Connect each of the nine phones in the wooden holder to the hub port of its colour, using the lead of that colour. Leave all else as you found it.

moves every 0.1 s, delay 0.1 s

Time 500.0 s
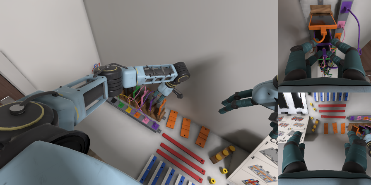C551 R579587298500600500418500557112t519434631i519566631m481566631r481434631e612547230 L526649363468594512442491419027t519522631i519479631m481488631r481511631e473581328

hold
hold
L502502498499500501500
L504504497498500502500
L503504498
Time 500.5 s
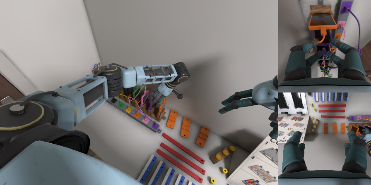C551 R579587298500600500418500557112t519434631i519566631m481566631r481434631e612547230 L526649363468594512442490419027t519522631i519479631m481488631r481511631e475581328

L500504499
hold
hold
hold
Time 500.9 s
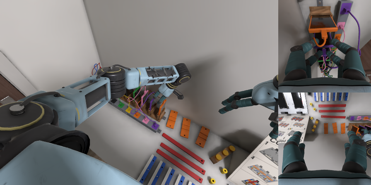C551 R579587298500600500418500557112t519434631i519566631m481566631r481434631e612547230 L527651363467594511442489419028t519522631i519478632m481488631r481511631e476581327

hold
hold
L498500500
L497502500
L497502500
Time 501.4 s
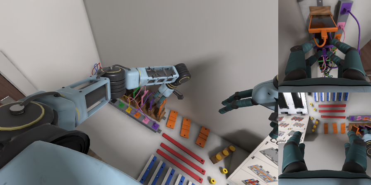C551 R579587298500600500418500557112t519434631i519566631m481566631r481434631e612547230 L526651363467594511442489419028t519522631i519478632m481488631r481511631e476582327

L497502500
L498502500501500499500
L498503499501500498500
L498503499502500498500
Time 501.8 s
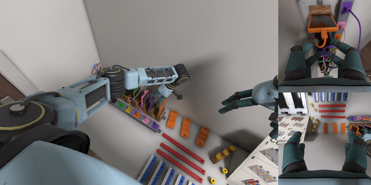C551 R579587298500600500418500557112t519434631i519566631m481566631r481434631e612547230 L526652363467594511442490419028t519522631i519478632m481488631r481511631e475582327

L498502499502500498500
hold
hold
hold
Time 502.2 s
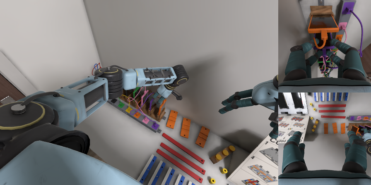C551 R579587298500600500418500557112t519434631i519566631m481566631r481434631e612547230 L526652363469594513442492419028t519522631i519478632m481488631r481511630e473582328

hold
L499502499
L498505499502500499500
L497508499503500498500
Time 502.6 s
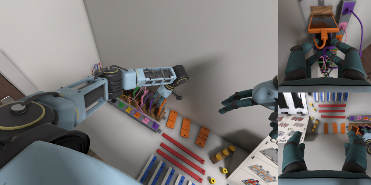C551 R579587298500600500418500557112t519434631i519566631m481566631r481434631e612547230 L526652363469594513442493419028t519522631i519478632m481488631r481511630e473583328

L496509500504500497500
L496509500
L496508500502500498500
hold
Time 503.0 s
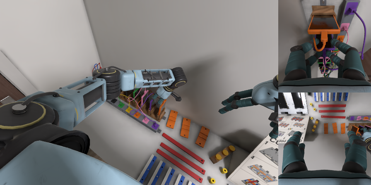C551 R579587298500600500418500557112t519434631i519566631m481566631r481434631e612547231 L526654364472594518442498419028t519522631i519478632m481488630r481511630e471584328

L498503499
L499499499
hold
hold
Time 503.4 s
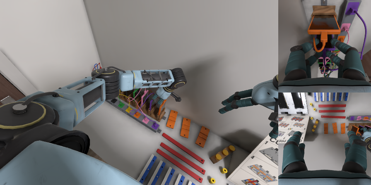C551 R579587298500600500418500557112t519434631i519566631m481566631r481434631e612547231 L526654363472594518442499419028t519522631i519478632m481488630r481511630e470584328

Li500499499
hold
L499500499
Lm500509497r500492497
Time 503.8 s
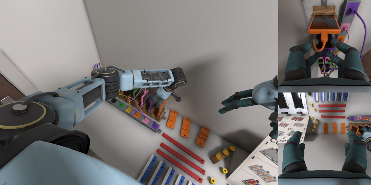C551 R579587298500600500418500557112t519434631i519566631m481566631r481434631e612547230 L526654363473594518442499419029t519522631i519477631m481488631r481511630e470584328

Lm500494499r500505498
Lm500495499r500505499
Lm500495499r500505499
Lm500493500r500508501
Lm500496501r500506502
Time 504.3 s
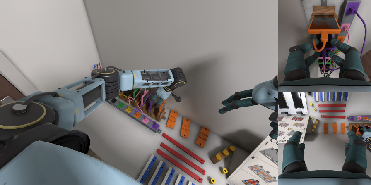C551 R579587298500600500418500557112t519434631i519566631m481566631r481434631e612547230 L526654363473594518442499419029t519522631i519477631m481482630r481517629e470584328

Lm500498501r500503501
Lr500501501
hold
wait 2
L498493500
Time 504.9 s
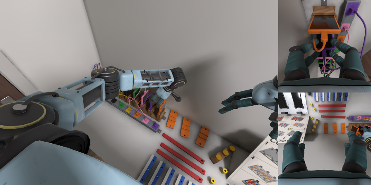C551 R579587298500600500418500557112t519434631i519566631m481566631r481434631e612547230 L526654363473595518442499419029t519522631i519477631m481480631r481520631e470584328

L496486501
L495477502
L494470502e492487508
L493465503499499499500e490485509
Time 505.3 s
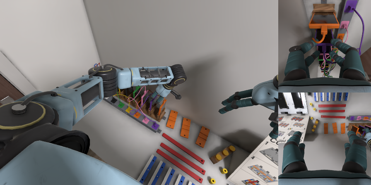C551 R579587298500600500418500557112t519434631i519566631m481566631r481434631e612547230 L524647364473595518442499419029t519522631i519477631m481480631r481520631e467581330

L493463502498499498500e488484509
L494465502498498497500
L495469501498498497500
L496476500498499497500
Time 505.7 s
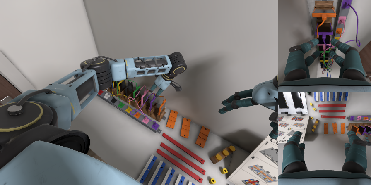C551 R579587298500600500418500557112t519434631i519566631m481566631r481434631e612547230 L523635365476596516443499418029t519522631i519477631m481480631r481520631e463576333

L497483499499499498500
L498490499
hold
hold
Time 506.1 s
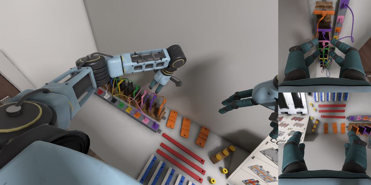C551 R579587298500600500418500557112t519434631i519566631m481566631r481434631e612547230 L522631365478596515444499417029t519522631i519477631m481480631r481520631e461575334

hold
hold
hold
hold
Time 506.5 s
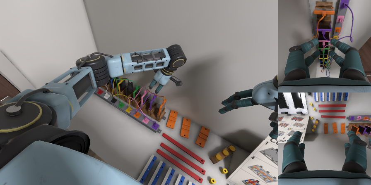C551 R579587298500600500418500557112t519434631i519566631m481566631r481434631e612547230 L522631365477596515444499417029t519522631i519477631m481480631r481520631e461575333

hold
hold
L498497496499498496500
L497494492497495492500
